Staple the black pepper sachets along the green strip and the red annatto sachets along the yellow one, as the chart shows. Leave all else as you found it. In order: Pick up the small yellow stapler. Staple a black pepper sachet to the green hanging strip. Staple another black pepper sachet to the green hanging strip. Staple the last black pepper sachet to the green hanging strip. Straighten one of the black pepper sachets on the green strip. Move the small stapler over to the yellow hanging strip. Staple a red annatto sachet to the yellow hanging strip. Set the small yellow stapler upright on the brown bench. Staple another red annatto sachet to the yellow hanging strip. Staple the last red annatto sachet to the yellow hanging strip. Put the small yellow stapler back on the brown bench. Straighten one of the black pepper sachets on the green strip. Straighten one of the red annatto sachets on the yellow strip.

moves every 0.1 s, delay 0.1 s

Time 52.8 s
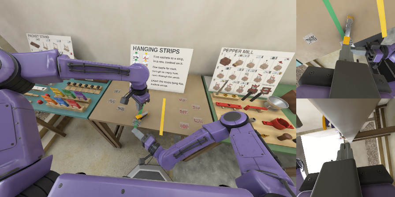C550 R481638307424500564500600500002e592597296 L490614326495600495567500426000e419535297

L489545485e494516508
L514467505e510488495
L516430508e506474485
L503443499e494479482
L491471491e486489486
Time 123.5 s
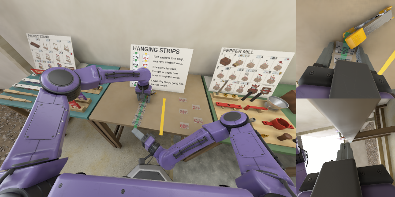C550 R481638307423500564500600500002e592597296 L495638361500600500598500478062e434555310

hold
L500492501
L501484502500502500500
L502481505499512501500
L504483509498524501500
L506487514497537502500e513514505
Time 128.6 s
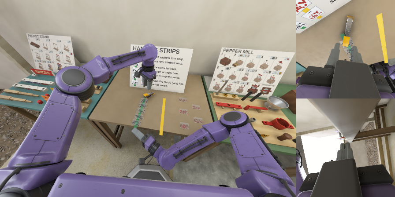C550 R481638307424500564500600500002e592597296 L500614369495600495567499426032e446554310

hold
L500500500
hold
hold
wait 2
L498507498501500501500
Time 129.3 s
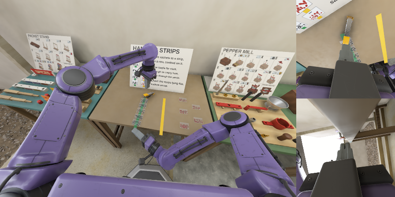C550 R481638307423500564500600500002e592597296 L500613369495600495567499426000e446554310

L487543487e474511504
L473586474e455524506
L476583473
L497519492
L523444514e531485496
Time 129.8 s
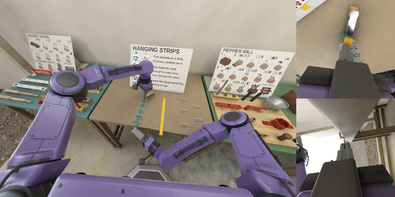C550 R481638307423501564500600499002e592597296 L495632364495600496567501426000e436559311

L520427512499500500500e529477494
L501500500500500500510
L501501500500500500505
L500503500
hold
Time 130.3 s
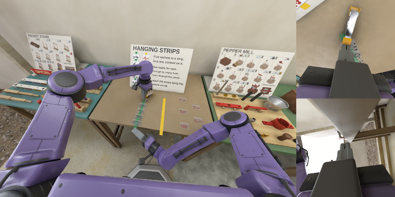C550 R481638307424500564500600500002e592597296 L495631364495600496567501426000e436559311

hold
hold
hold
hold
hold
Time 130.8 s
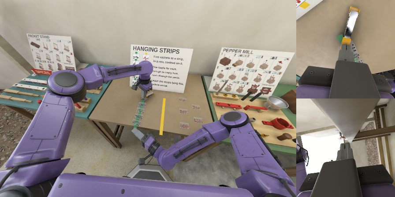C550 R481637307424500564500600500002e592597296 L494631364495600496567501426000e436559312

L502496502
L504486504
L505470504
L506456504
L504453501e504482495
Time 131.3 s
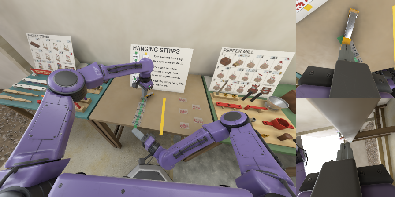C550 R481637307423500564500600499002e592597296 L495625364495600496567501426000e438556310

L503459499
L501473499
L500486500499500500500
hold
hold
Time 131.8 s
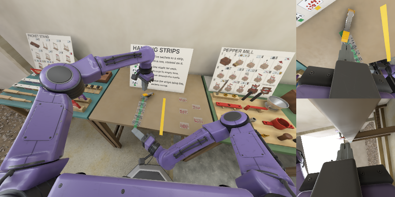C550 R481637307423500564500600499002e592597296 L496614364495600496567500426000e438552309

hold
hold
L501505501500502500540
L501509502500503500540
L502515503500504500540
L502518505500504500513
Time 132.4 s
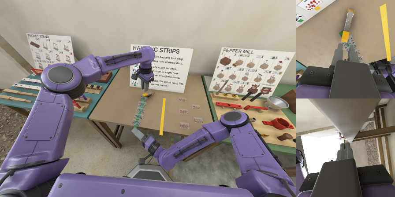C550 R481637307424500564500600500002e592597296 L496615365495600495566500425041e439553310

L503520505500505500500
L503521504
L502523503500503499500
L501525502
L500525501
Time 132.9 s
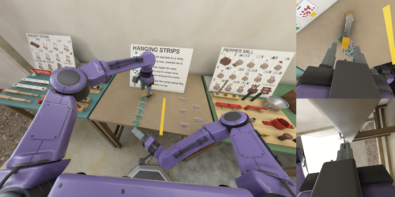C550 R481637307424500564500600499002e592597296 L497623366495600495562500422046e441557311

L500522501e499512503
L500515500e499510503
hold
L500503500
hold
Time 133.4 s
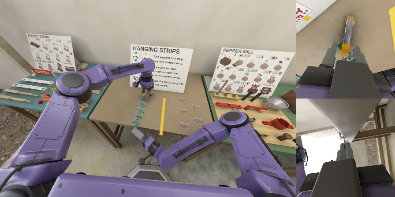C550 R481638307424500564500600500002e592597296 L497630367495600495562499421046e440561312

hold
L500500500501500500460
L500500500500500500460
L500500500500500500466
hold
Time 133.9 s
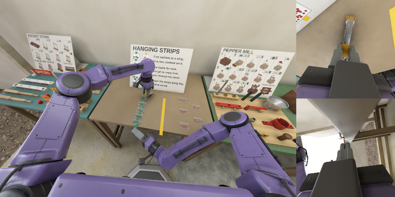C550 R481638307423500564500600500002e592597296 L497630367495600496562500421020e440561312

hold
hold
L501500500
L502500501
L503500503
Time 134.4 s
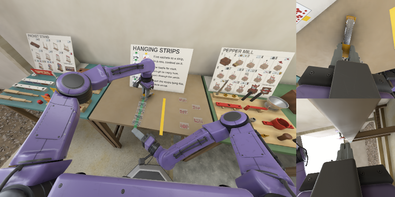C550 R481638307423500564500600500002e592597296 L497630367495600495562499421020e441561312

L504500504
L505500504
L505500504
L505500504
L505500504
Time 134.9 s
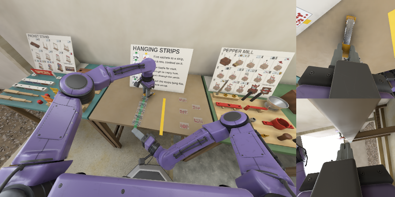C550 R481638307424500564500600500002e592597296 L499630368495600495562499421020e443562312

L506500503
L506500503
L506500503
L506500503
L505500503
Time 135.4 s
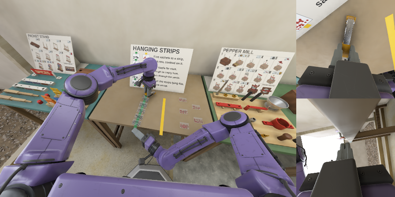C550 R481638307424500564500600500002e592597296 L501630369495600495562499421020e447563312

hold
L502500501
hold
hold
hold
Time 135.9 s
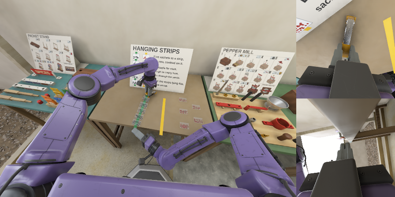C550 R481638307424500564500600500002e592597296 L502630370495600495562499421020e448563312

hold
L500500501500502500500
L499500503500504500500
L499500505500507501500
L498500507501508501500
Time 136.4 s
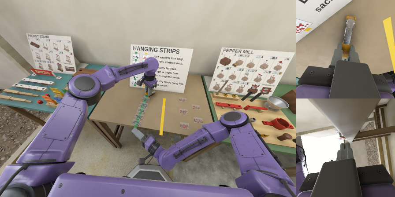C550 R481638307424500564500600500002e592597296 L502630370495600495560499420020e448564312

L498500508501509501500
L498500508500509500500
L498500508500509500500
L498500508500509500500
L499500508500510500500
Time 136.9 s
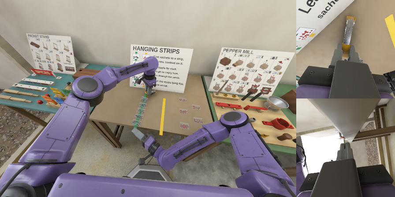C550 R481638307424500564500600499002e592597296 L501630373494600496550500414020e450565312

L499500508500510500500
L499500508500510501500
L498499508501509501500
L499500506501507501500
L499500504
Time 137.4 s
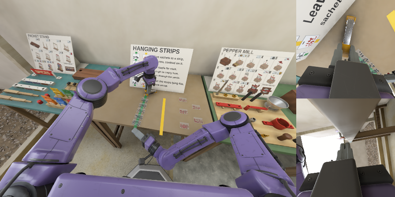C550 R481638307424500564500600500002e592597296 L501630376493600497539500408020e453567312

L499500502500502500500
hold
hold
L500500500
hold
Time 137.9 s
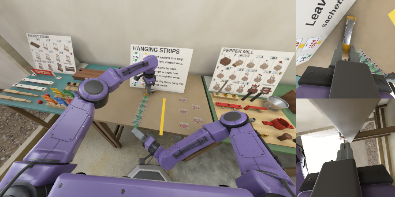C550 R481638307423500564500600500002e592597296 L501630377493600498537500407020e454567312

R500500500500500500528 L500495499
R500501500 L500488499
L500483489e484488500
L499484472500499500500
L500489459500489500500
L504494454500473499500
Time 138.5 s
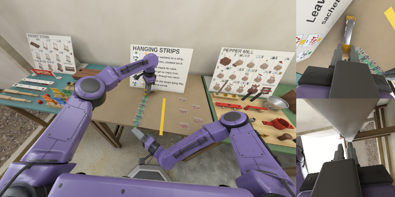C550 R481638307423500564500600499030e592597296 L501626373493600498537501407020e447562312

R499500495 L510497454499458499500
R498500488 L516499455499448499500e490475494
R497499477500500500532 L518500457499443500500e496476493
R495498467 L518501460499442500500
R495493468499494496500 L516503465499449500500
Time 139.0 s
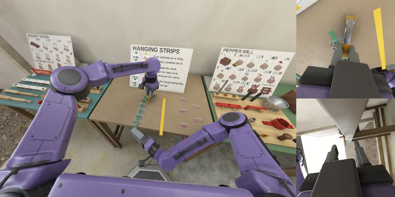C550 R480638303424500564500600499062e591599295 L505625356496600495580501441020e442552309

R498488477496483490500 L513508471499461499500
R503481491492472483500 L510512479499475499500
R508477500489463478500 L506514488
R512475504488462476500 L503512494
R516478503488465477500 L501508497500498500500
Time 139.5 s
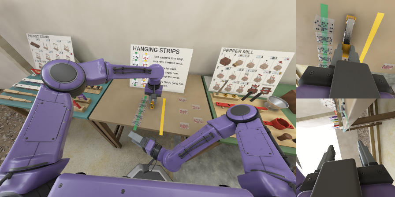C550 R480632297410517541516599495062e597573296 L509628347499600493598500479020e443548308

R517480502489469479500 L500504499
R523483504491473478500 L500502500500500500524
R537485509493476470500
R554486514497479461500e532485467
R572487515500484454500e521462466
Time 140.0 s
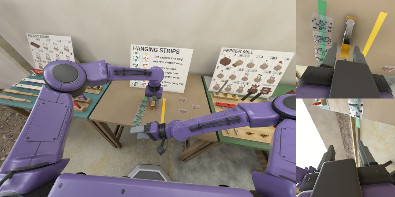C550 R488625298412547501547588496062e612562285 L509630347499600493598500480044e443549308

R583487514503488450500e511448466
R591489513506492448500e503441466
R594489513507493448500e495444469
R594489514508494448500e490448473
R588489513507495452500e486455478
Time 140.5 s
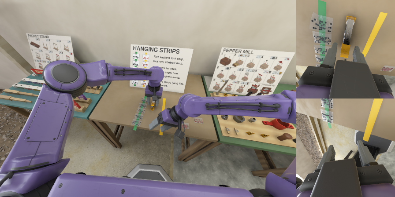C550 R519621303456590494589544509062e615543272 L510630347499600493598500480044e443549308

R572490511506496460500e485464484
R553491508504497471500
R532494505503498482500
hold
hold
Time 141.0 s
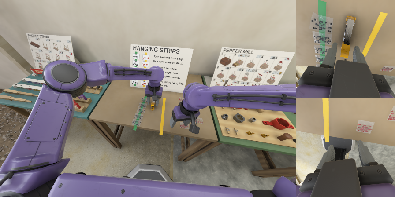C550 R541618306497600500599503516062e611533268 L510630347499600493598500480044e443549308

hold
R501500501
hold
L500497500
L500490500
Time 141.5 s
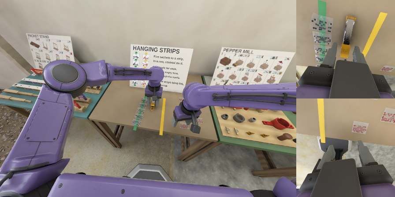C550 R542618307500600500599500516062e611533268 L510630347499600493598500480044e443549308

L497483502501500500500
L487479511502500500500e489492497
L476481521503501500500e482496498
L465488532504501500500e477501500
L460496537505501499460e476505501
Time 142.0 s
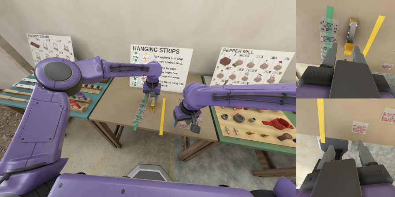C550 R542618307500600500599500516062e610533268 L504624352499600496598500480044e439547307

L462503535505501499460e479507502
L469508529504501499465e483509502
L478511520503501500500
L487515512
L494517506
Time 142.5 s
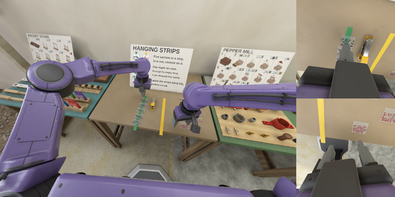C550 R542618307500600500599500516062e611533268 L493626362500600500598500479000e433549308

L497517502
L498517501
L499515500
L499511500
hold
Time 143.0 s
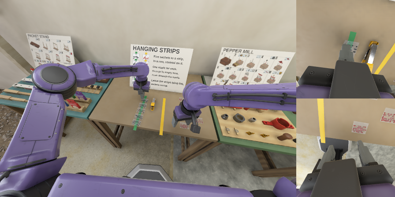C550 R542618307500600500599500516062e611533268 L492632363500600501598500478000e433552309

hold
hold
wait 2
L499502500
L499503499
L498505499
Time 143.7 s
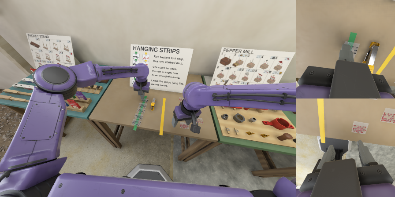C550 R542618307500600500599500516062e611533268 L492633363500600501598500478000e433552309

L497506499
L497506499
L497506499
L498506499
L498506499
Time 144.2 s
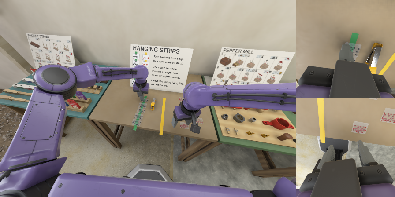C550 R542618307500600500599500516062e611533268 L491635362500600501598500478000e432553309

L499506500
L499506500
L499506500e498506502
L499506500
hold
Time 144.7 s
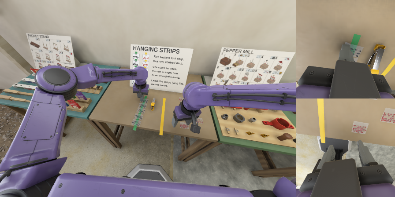C550 R542618307500600500599500516062e611533268 L491638362500600501598500478000e432554310

hold
hold
L499494500
L499486499
L500473500
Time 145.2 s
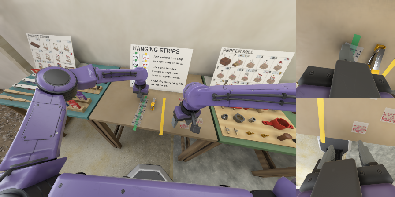C550 R542618307500600500599500516062e611533268 L490637362500600501598500478000e431554309

L501464499
L501463499
L500467499
L500478500e498493497
hold
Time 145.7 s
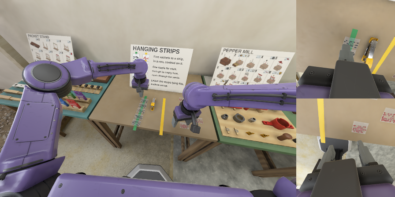C550 R542618307500600500599500516062e611533268 L490625362500600501598500478000e430548307

L500495500
hold
hold
hold
L503500492498501497530
R500500501500501500500 L506501482497501493500
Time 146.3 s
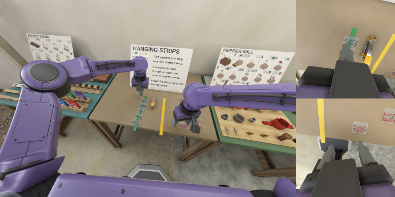C550 R542618307500600500599500516062e611533268 L491623362500600500598500478000e430548307

R497500506499502500500 L513501464494503485500
R493500515499504500500 L518501447491504478500e456507491
R486500531498507499500 L523501433488505472500e446514488
R479501547498511499500 L525500424487505468500e442521486
R473502560497514499500 L527500420486505466500e443529485
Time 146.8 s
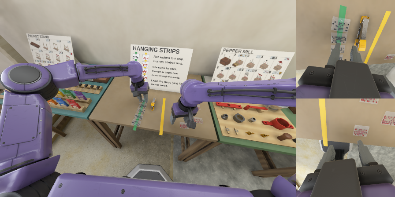C550 R539618314500600498600500509062e605532273 L497624344526596489593472475030e415551304

R467503565497516500500 L527499418485506465500e447534484
R458506563498516500500 L527498417485506465500e453539484
R449510557498515501500 L527497418485506465500e456546483
R442513548499514501500 L526499418485506464500
R441514541499512501500e439522533 L525503421486505464500
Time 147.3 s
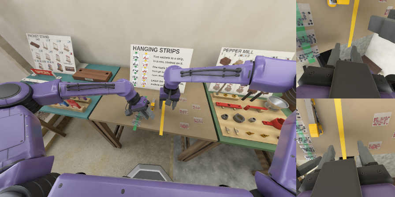C550 R524621336500600494599499489062e584536289 L508624313563572470569431478030e398565298

R449513531499509501500e449521525 L523507435489497465500
R462510522500507501500e462518517 L520511451493488468500
R476506513e478511510 L517513467497477471500
L514514478500471474500
L511514485501470478500
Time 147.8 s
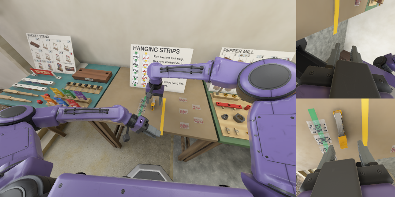C550 R510624345499600493598499480062e570542296 L515628294590538477537407492030e387584289

L508513490502472481500
R500500500500500500500 L506513493501475484500
L505513495501478486500
L504513496501480488500
L503512497501481488500
